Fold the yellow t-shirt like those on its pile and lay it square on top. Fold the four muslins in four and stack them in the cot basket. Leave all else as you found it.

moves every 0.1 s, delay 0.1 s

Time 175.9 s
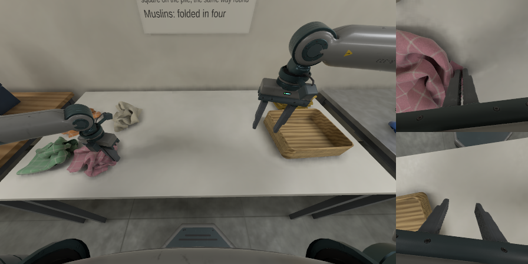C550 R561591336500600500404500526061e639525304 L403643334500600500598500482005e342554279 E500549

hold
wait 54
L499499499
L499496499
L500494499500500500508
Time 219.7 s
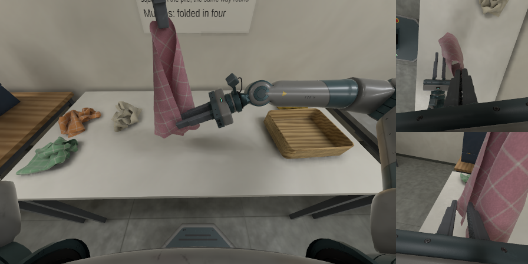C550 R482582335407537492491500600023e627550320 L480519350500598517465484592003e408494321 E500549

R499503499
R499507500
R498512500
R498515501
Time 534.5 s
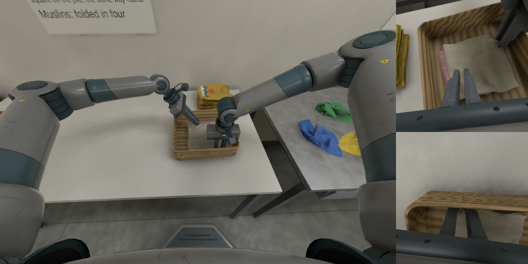C550 R525641344500600504400500499018e599532335 L500626378557582501499501400010e390558331 E500549

hold
R499501499
hold
hold
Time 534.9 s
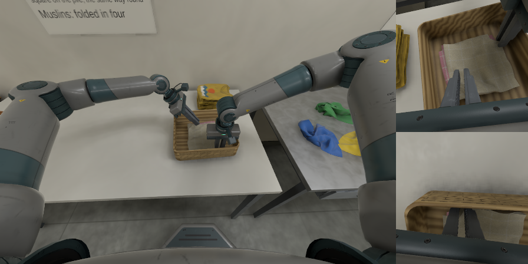C550 R525641344499600503400499499012e599532335 L500626378557582501499501400010e390558331 E500549

hold
R500502499500500499496
hold
hold
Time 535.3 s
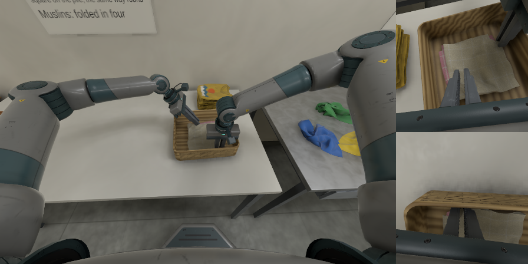C550 R524641344500600503400500499006e598532335 L500626378557582501499501400010e390558331 E500549

R500501499500500500500
R500501499500500500495
hold
hold
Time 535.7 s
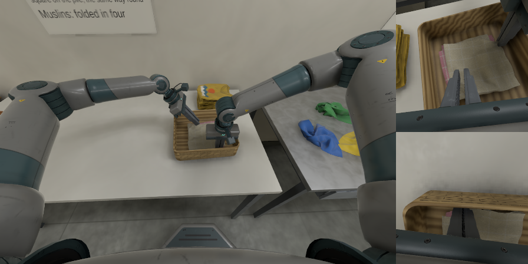C550 R524641344500600503400500499002e598532335 L500626378557582501499501400010e390558331 E500549

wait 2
R500499499
R500497499
R502493500
R503490502
R505488504
R505489505
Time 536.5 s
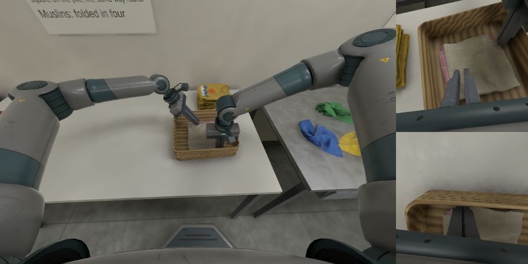C550 R525640344500600503400500499002e598531334 L500626378557582501499501400010e390558331 E500549

R505491505
R505493505
hold
hold
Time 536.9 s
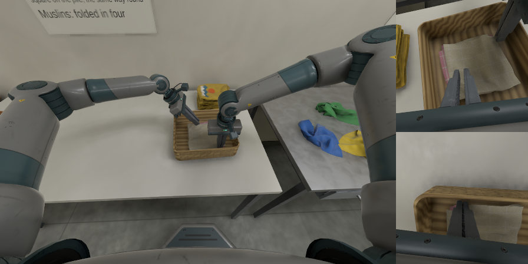C550 R526637346500600503400500499002e600529333 L500626378557582501499501400010e390558331 E500549

hold
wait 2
L499500497500500502500
L497501494500500503500
L495503490500500507500
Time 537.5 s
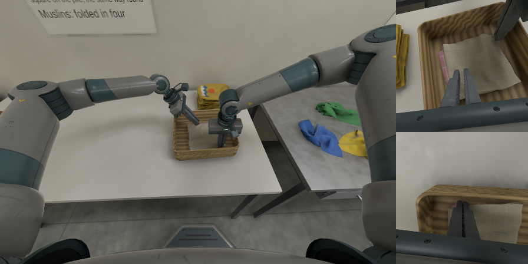C550 R527636347500600503400500499002e601529333 L500626377557582501499501400010e390558331 E500549

L493506486500500509500
L492508484500500512500
L491510483500500513500
L492511483500500512500
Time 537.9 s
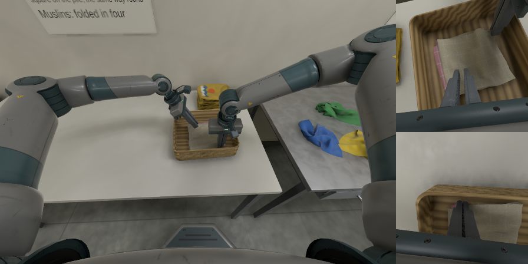C550 R527636347500600503400500499002e601529333 L498628374549587501499501400010e391555332 E500549

L493512484500500510500e509491505
L494514485e504497502
L494515486
L495515489
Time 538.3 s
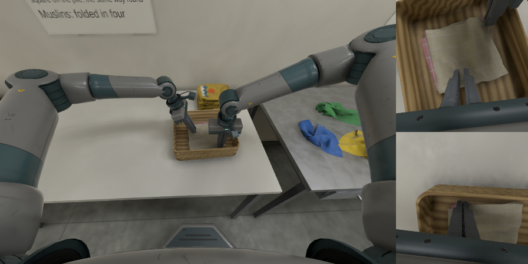C550 R527636347500600503400500499002e601529333 L495632368538592501499501400010e394551333 E500549

L497514492
L499512496
L500510497
L501507498
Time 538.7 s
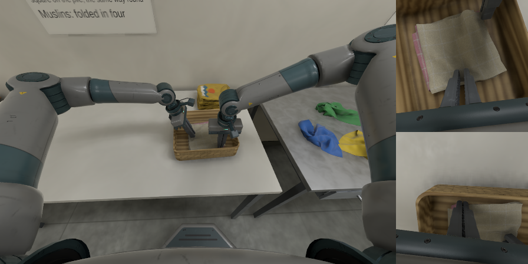C550 R527636347500600503400500499002e601529333 L494637366538593501499501400010e393554332 E500549

L501504499
R500500500
R500500501 L500500501
R500501503 L499500503
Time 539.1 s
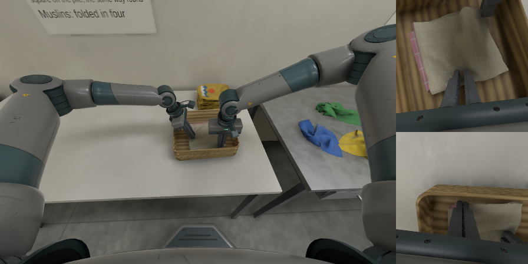C550 R527636347500600503400500499002e601529333 L494639366538593501499501400010e393555333 E500549

R499501505 L499500504
R499502506 L499499506
R499503506 L500499506
R499503506 L500499506
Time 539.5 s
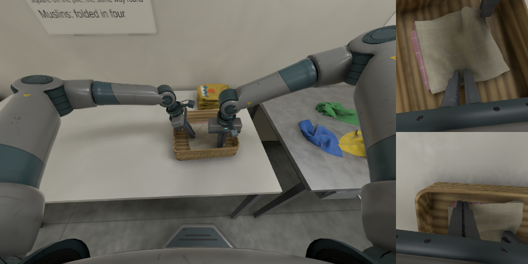C550 R526637348500600503400500499002e600530333 L494640367538593501499501400010e393555333 E500549

R499502506 L500499506
R499501504 L500499505
R500501503 L500499503
hold
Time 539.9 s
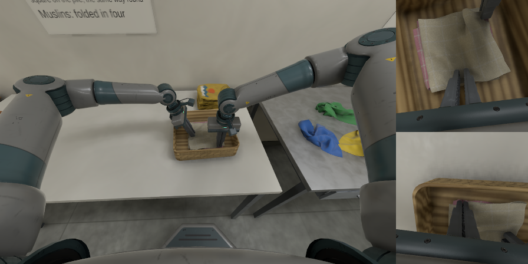C550 R526638351500600503400500499002e600531334 L494640370538593500499501400010e394556333 E500549

R500500500 L500499500
hold
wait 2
R501500499500500500510
R501501499500500500516
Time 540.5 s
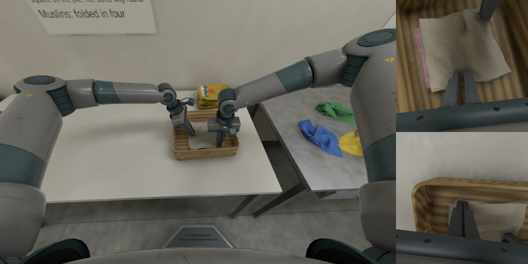C550 R526638351500600503400500499002e600531334 L494639370538593500499501400010e394556333 E500549

R503501499
R503501499500500500506
R505500499
R506500499
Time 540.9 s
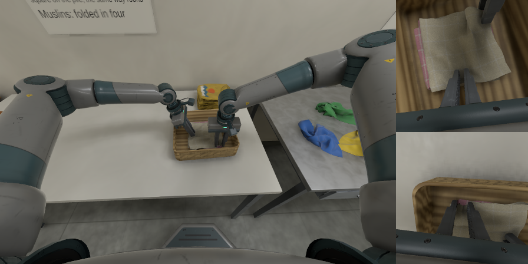C550 R527639351500600503400500499024e600531334 L494640370538593501499501400010e394556333 E500549

R507500499
R509500499
R509500499e507499497 L500498499
R510500499e506499497 L500497499
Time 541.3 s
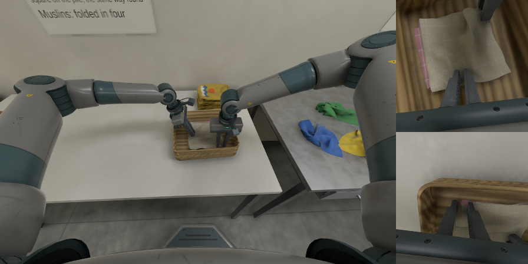C550 R529639351500600503400500499024e602532333 L494639370538593501499501400010e394556333 E500549

R510500499 L500494499
R510499499 L500491499
R507497499 L500488499
R505494500500500500497 L500487499
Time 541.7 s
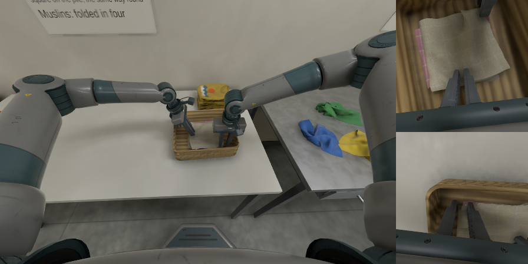C550 R532639351500600503400500499024e605531331 L494638370538593501499501400010e394555333 E500549

R502488500500500500497 L499486500
R500482502500501500500 L499487500
R498478505500508501500 L499487501500500501500e503491502
R497477509499515502496 L499488501
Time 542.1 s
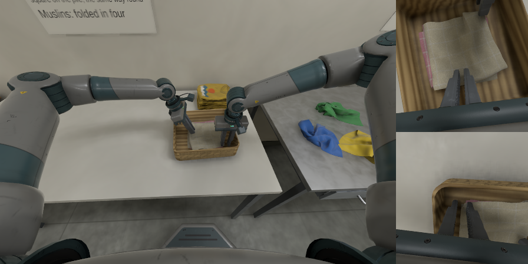C550 R533636352500600503400500499021e606529330 L493634370538593501499501400010e393553333 E500549

R496479512498521502500 L499489503500500502500
R496481513497522502500 L499490503500500502500
R496486512497520502500 L500491504500500502500
R497490510498517502500 L499493504
